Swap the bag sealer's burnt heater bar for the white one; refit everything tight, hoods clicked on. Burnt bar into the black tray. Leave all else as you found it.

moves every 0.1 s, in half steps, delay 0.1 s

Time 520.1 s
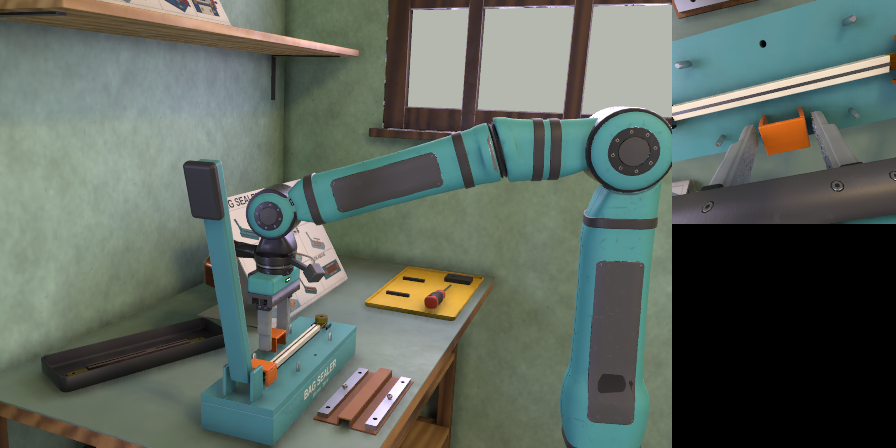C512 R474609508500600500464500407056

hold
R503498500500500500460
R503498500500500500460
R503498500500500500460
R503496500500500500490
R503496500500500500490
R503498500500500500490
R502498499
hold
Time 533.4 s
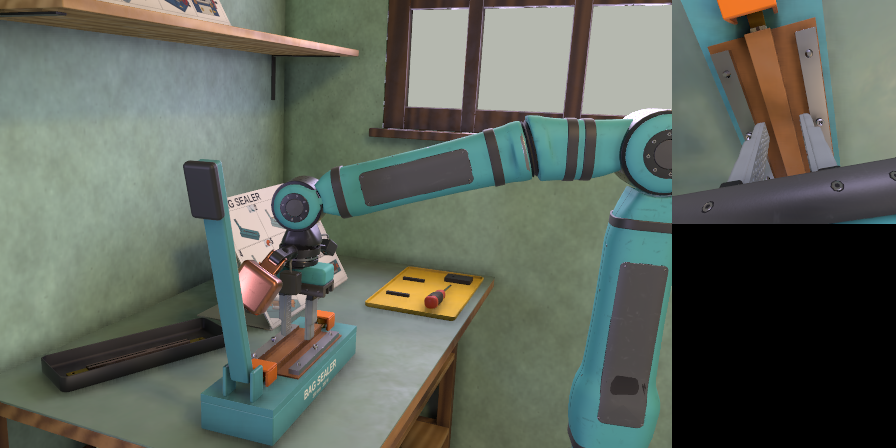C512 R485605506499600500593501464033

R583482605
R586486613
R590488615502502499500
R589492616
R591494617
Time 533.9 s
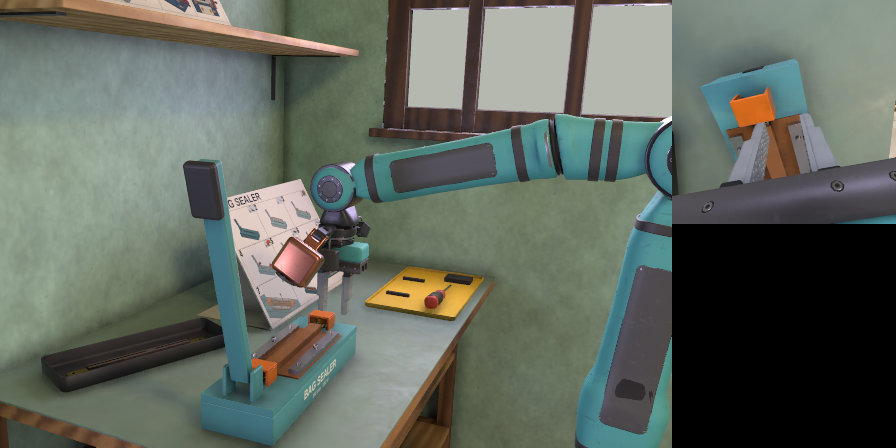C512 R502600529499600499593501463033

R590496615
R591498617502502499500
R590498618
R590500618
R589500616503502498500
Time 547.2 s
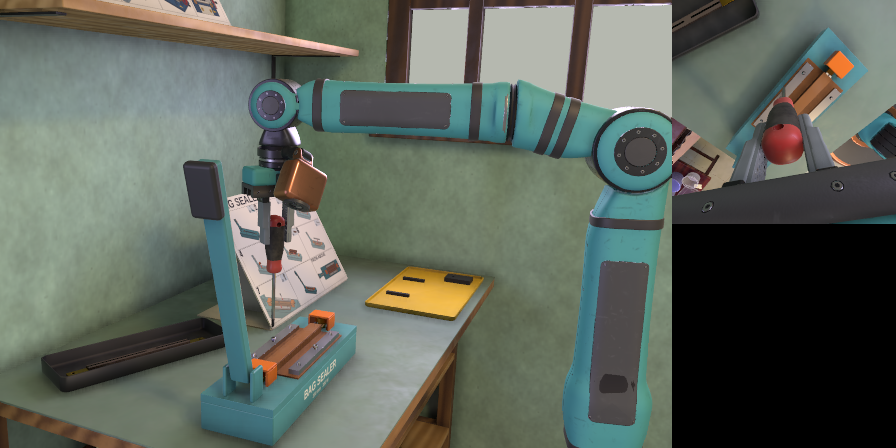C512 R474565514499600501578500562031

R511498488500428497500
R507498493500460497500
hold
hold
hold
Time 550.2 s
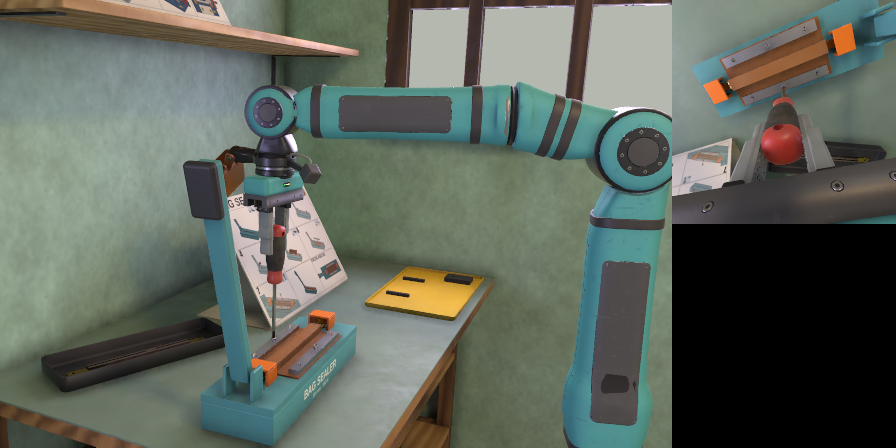C512 R474568508500600500443500418031

R503502500498636501500
R504502499500634500500
R504502499498632501500
R504502499498632501500
R503502498498632501500
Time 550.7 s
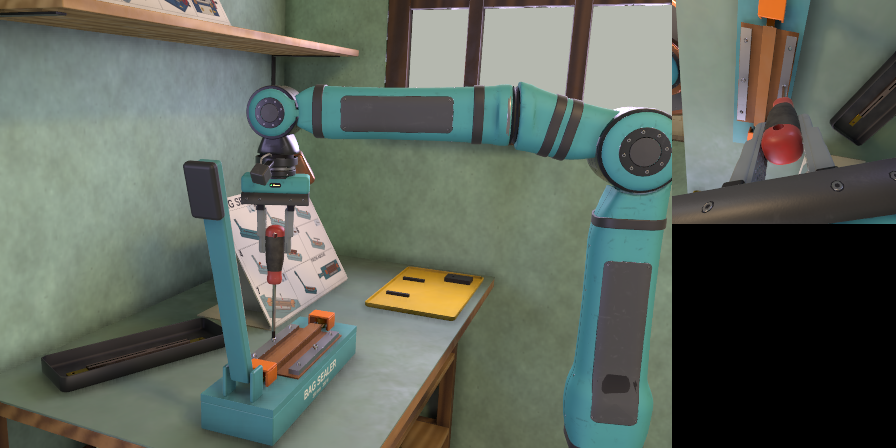C512 R475568509500600500400500507031

R503502498500632500500
R503502498500630500500
R503502498498630501500
R502502499498632501500
R502500499498624501500
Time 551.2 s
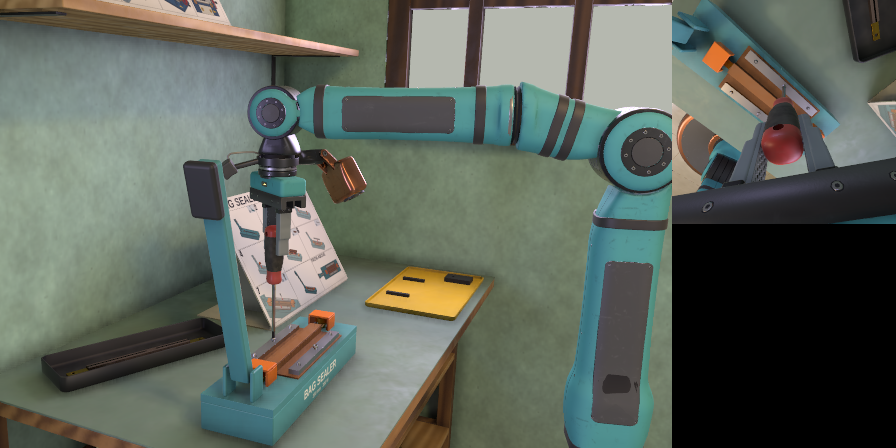C512 R475568508500600501452499587031

R502492499498580501500
R503482500500522500500
R503480500500454500500
R501484502500406500500
R501494502500378500500
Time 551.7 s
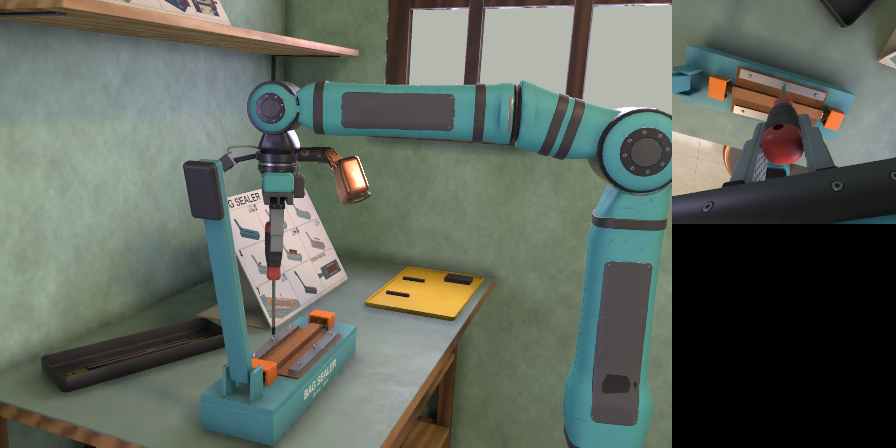C512 R475566508500600500477500597031

R501496502501368502500
R501496502501366502500
R501496502501366502500
R501498502503368500500
R500498500503368500500
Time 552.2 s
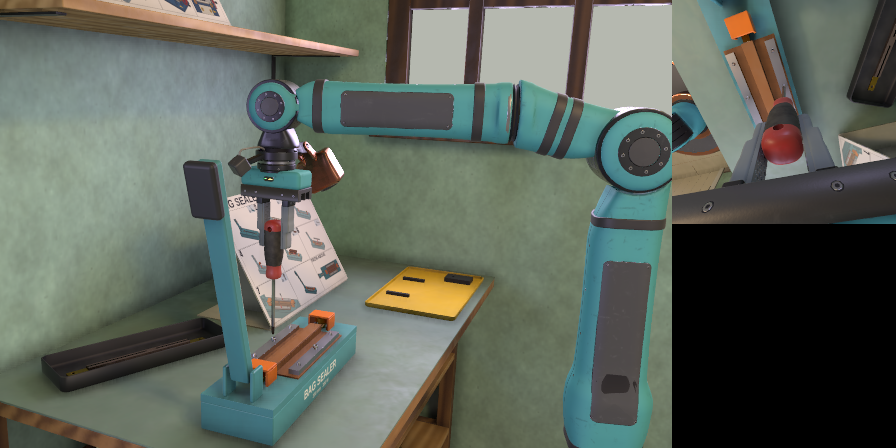C512 R474565508500600500406500533031

R500498500501368502500
R499498498500366500500
R500498500500366500500
R500496497501366502500
R502496499501366502500
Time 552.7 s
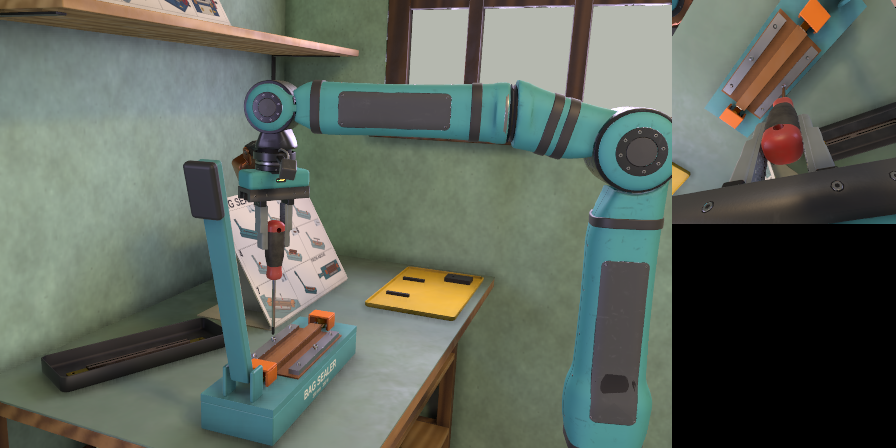C512 R474566508500600500423500437031

R502496496500368500500
R503498498500368500500
R502498496500368500500
R503498498500366500500
R503496498500366500500
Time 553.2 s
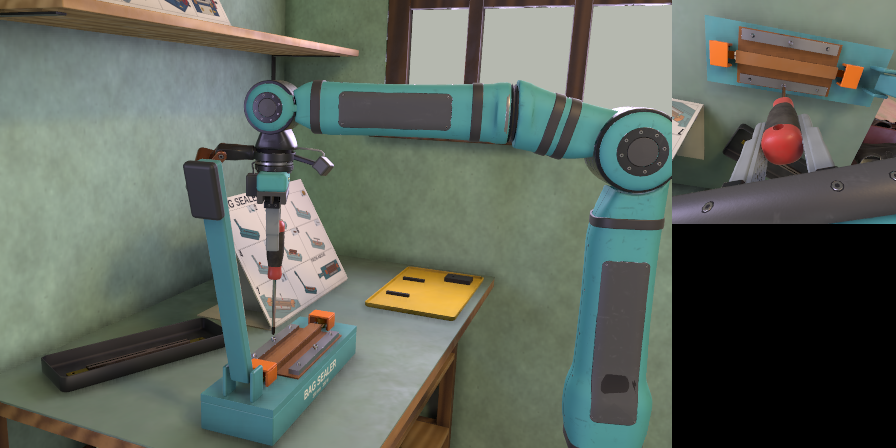C512 R474566508500600501513501401031

R504498499500366500500
R504498499500366500500
R506498498500366500500
R504496499499366498500
R504496499499372498500
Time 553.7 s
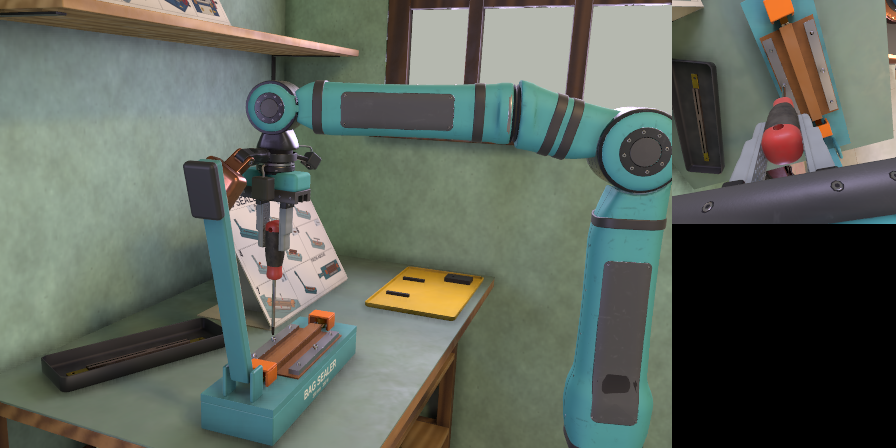C512 R474566507499600501587501451031

R504496499500408500500
R504498499500452500500
hold
hold
hold
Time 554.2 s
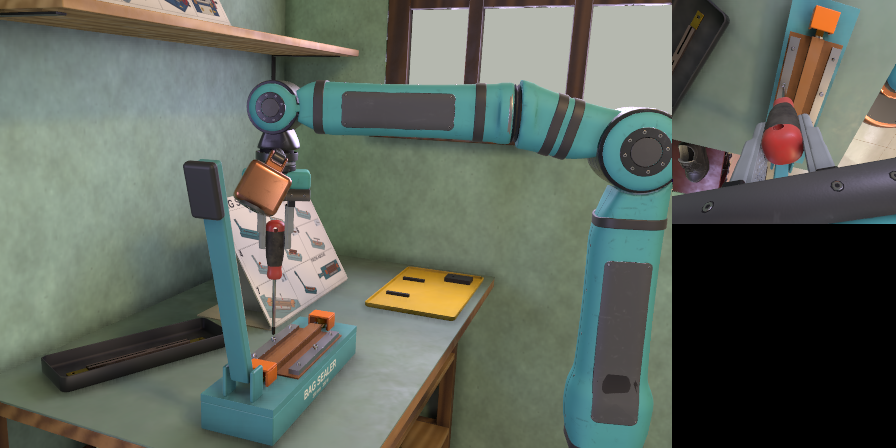C512 R474566507499600500599501511031

R503508500
R503516500502508499500
R500516500502546499500
R500506500500590500500
R500502500500624500500
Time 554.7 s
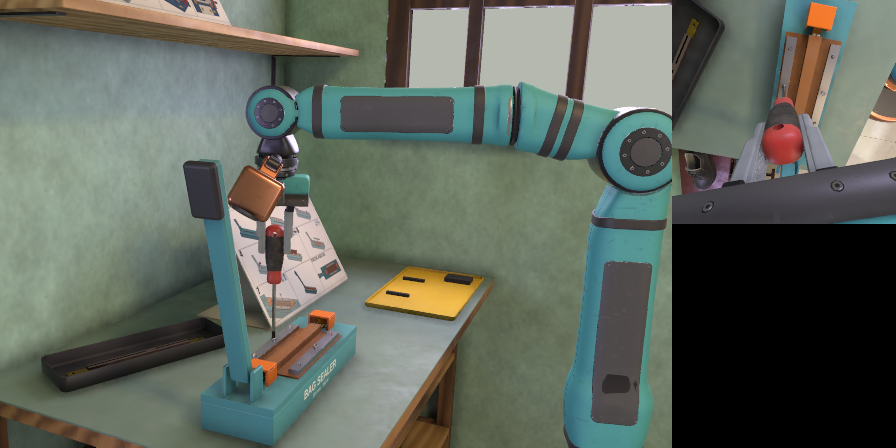C512 R474568507500600501600500496031

R501502502498634501500
R501502502500636500500
R501502502498636501500
R501502502500638500500
R501502502500638500500
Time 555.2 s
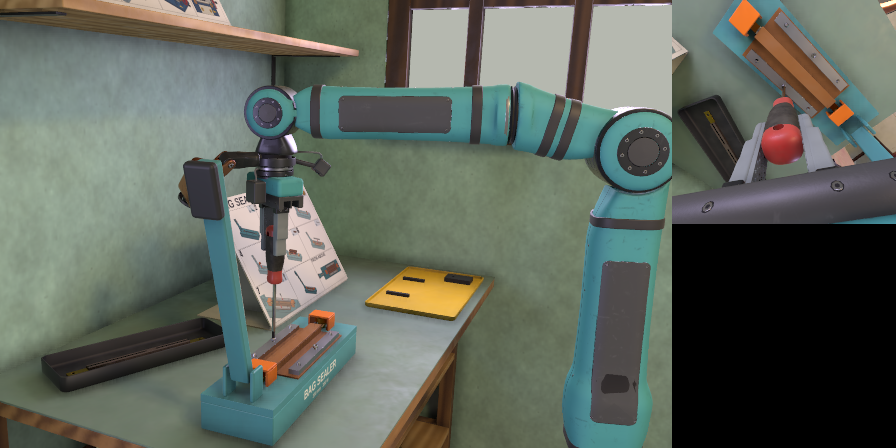C512 R474568508500600500550500413031

R501502502500636500500
R501502502500636500500
R503502500500636500500
R504502502500638500500
R504502502501636502500
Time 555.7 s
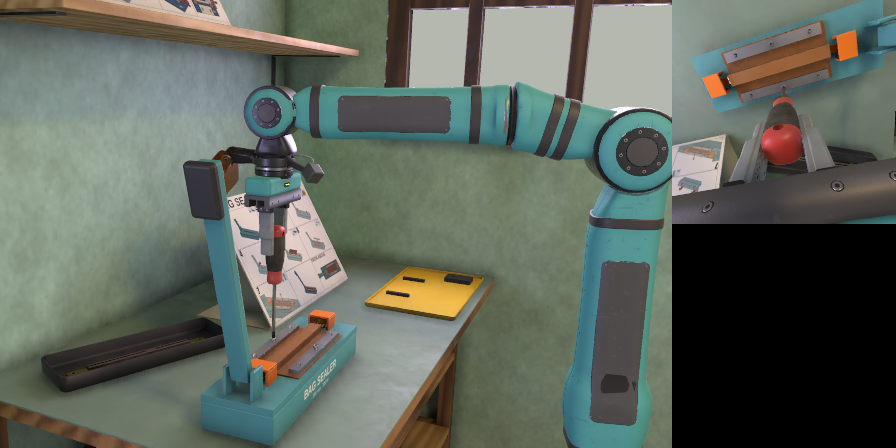C512 R474568508500600500450500413031

R504502502500636500500
R504502499500636500500
R504502499500638500500
R504502499500638500500
R504502499500636500500
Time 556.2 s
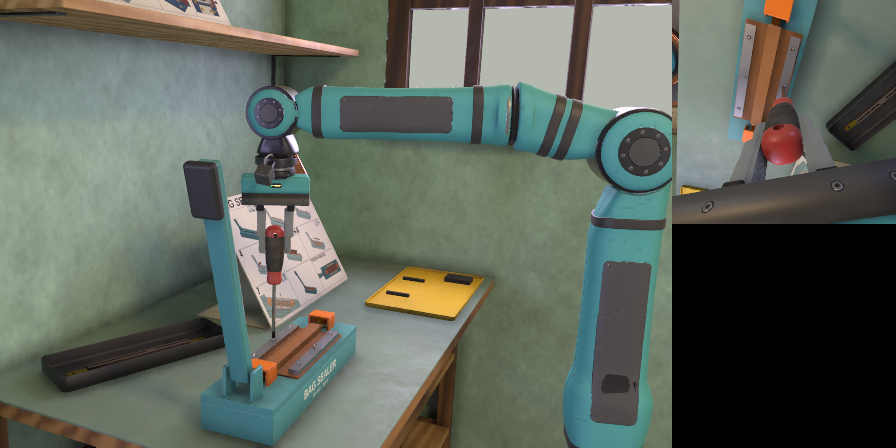C512 R474568508500600501400500499031

R504502499500636500500
R503502498500636500500
R503502498500638500500
R503502498498638501500
R503502498498630501500
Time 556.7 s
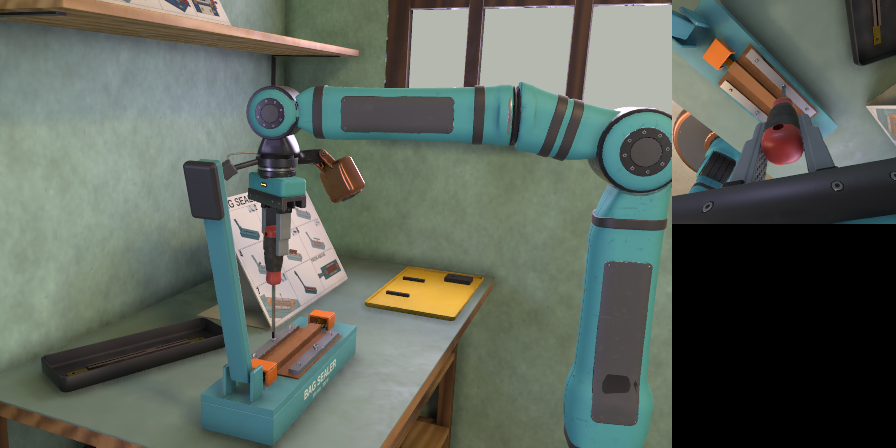C512 R475568508500600501449499586031

R502492499498588501500
R502482499500532500500
R501480502500462500500
R504484502500410500500
R502492503500378500500
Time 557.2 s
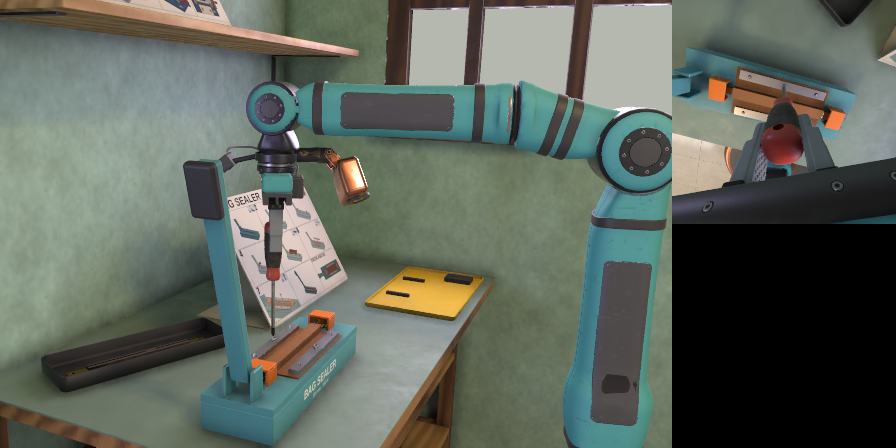C512 R475566508500600500479500598031

R501496502500368500500
R501498502501366502500
R501498502501366502500
R501498502503368500500
R500498500502368499500
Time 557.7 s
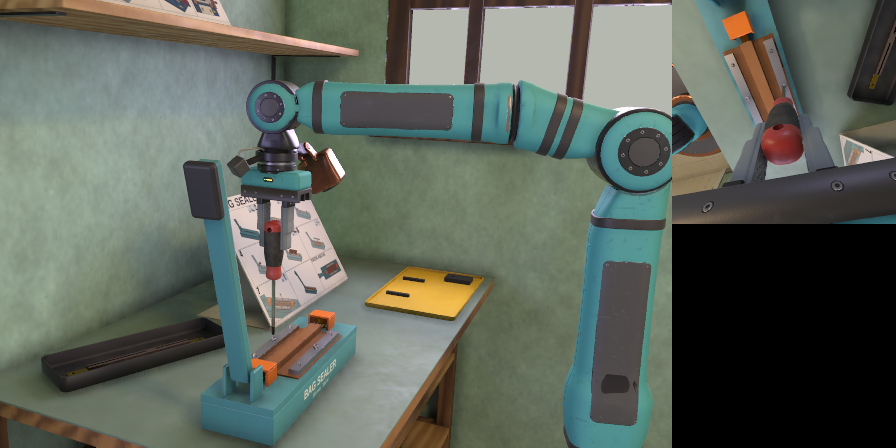C512 R474566509500600500406500535031

R499498498500368500500
R499498498500366500500
R502496499501366502500
R502496499501366502500
R502496499500366500500
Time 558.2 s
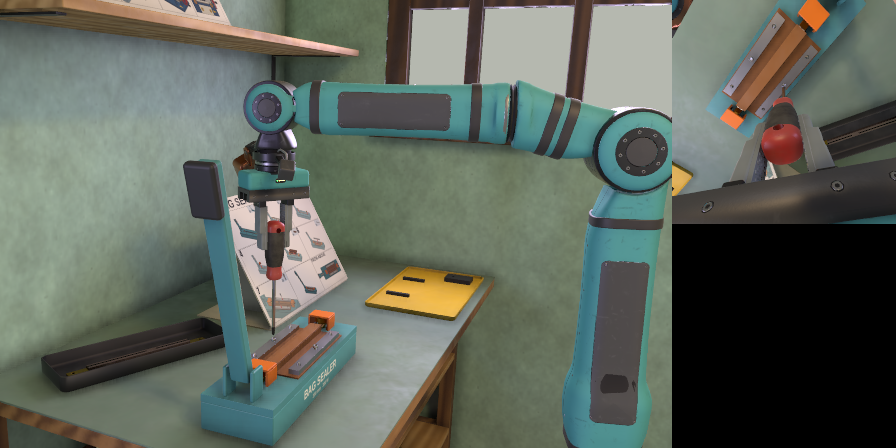C512 R474566508500600501421501438031

R500498497500366500500
R500498497500368500500
R503498498500368500500
R503496498500368500500
R503498498499366498500
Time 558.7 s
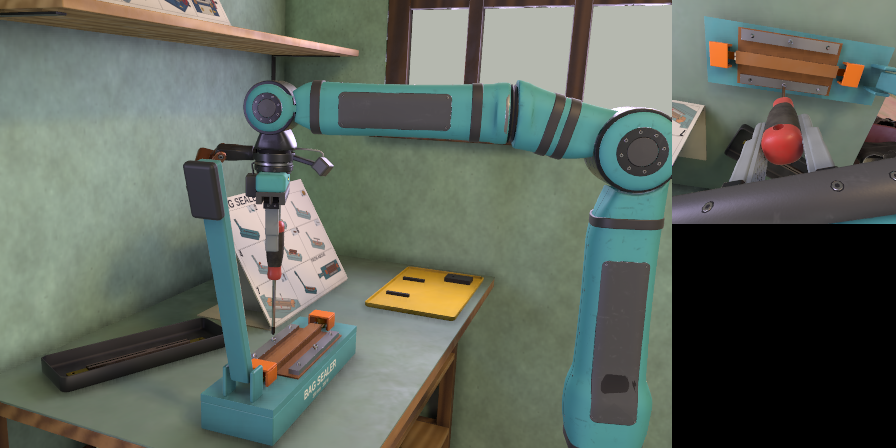C512 R474566508500600501511501401031

R503496498499366498500
R504498499499366498500
R506496498500366500500
R506498498500366500500
R506498498500370500500
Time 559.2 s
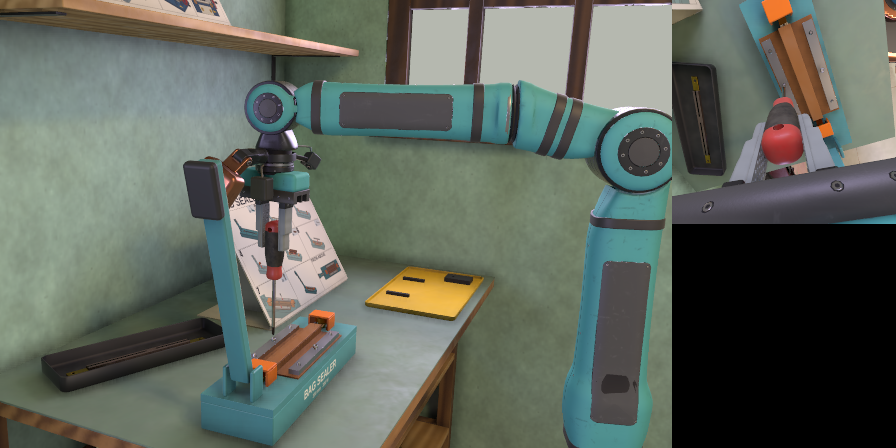C512 R474566507499600501591501458031

R504506499499404498500
R503516500
R501516502499522498500
R500508500500580500500
R500502500500620500500
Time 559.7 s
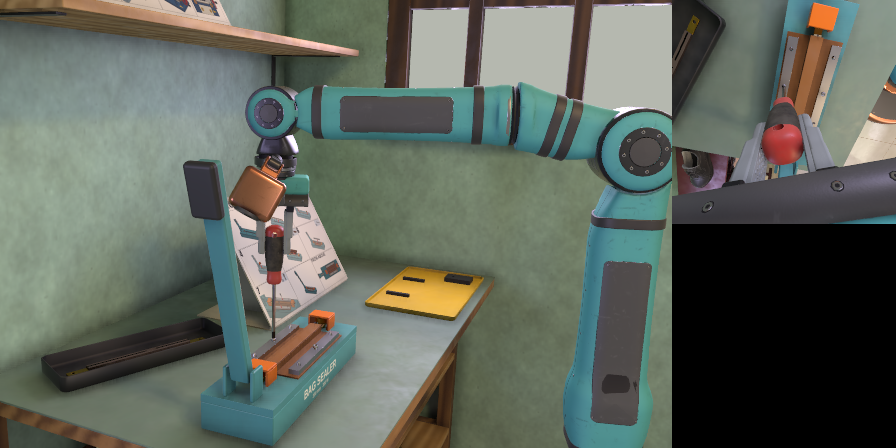C512 R474568507500600500600500499031

R500502500500634500500
R501502502500636500500
R501502502500638500500
R501502502500638500500
R501502502500638500500
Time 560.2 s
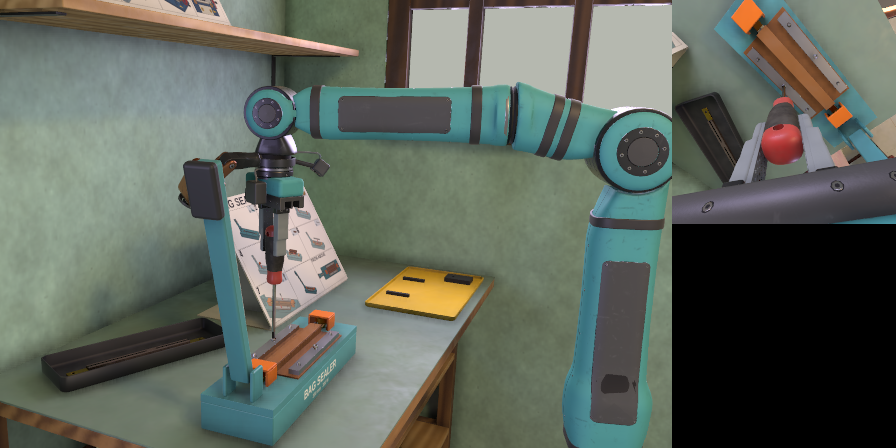C512 R474568508500600500553500415031

R503502500500636500500
R504502502500636500500
R504502502500636500500
R504502502500638500500
R503502500500638500500
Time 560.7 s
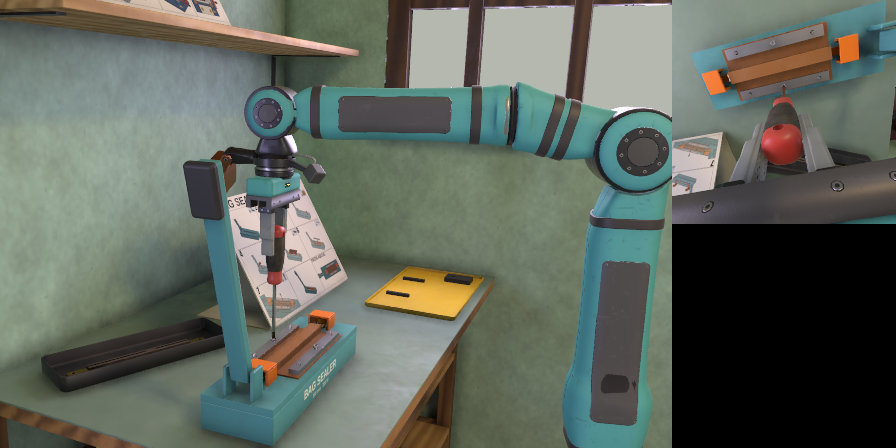C512 R474568508500600500464500407031

R504502499500638500500
R504502499500638500500
R504502499500638500500
R504502499500636500500
R504502499498636501500
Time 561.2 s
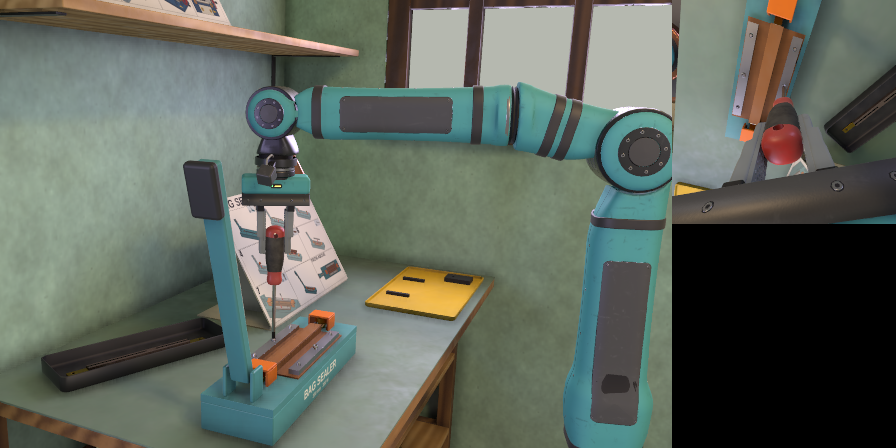C512 R474568509500600501400500495031

R504502499498636501500
R503502498498638501500
R503502498500638500500
R502502496500638500500
R503502498500636500500
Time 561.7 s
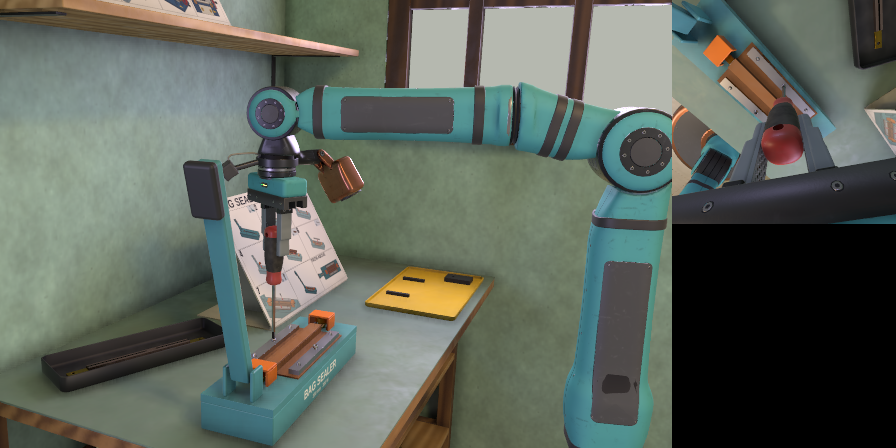C512 R475568508500600500436500577031

R502502499498604501500
R502502499498560501500
hold
hold
hold
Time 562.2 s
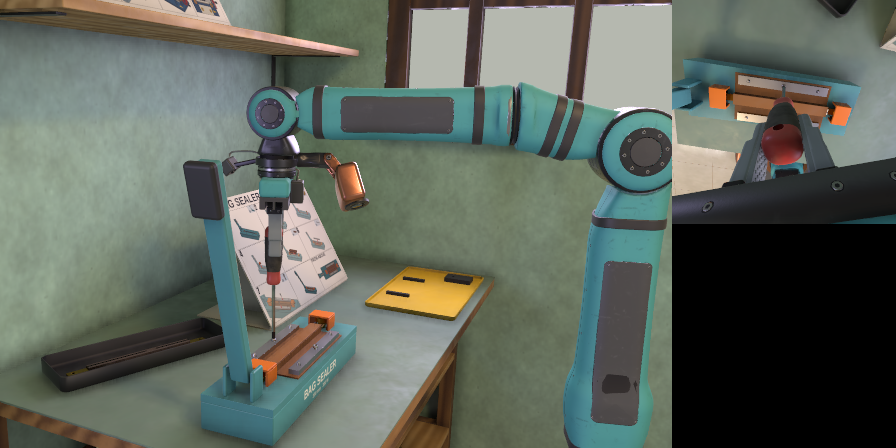C512 R475568508500600500498500600031

R503490500501492502500
R503482500500478500500
R503480500500442500500
R501486502500404500500
R501494502501378502500
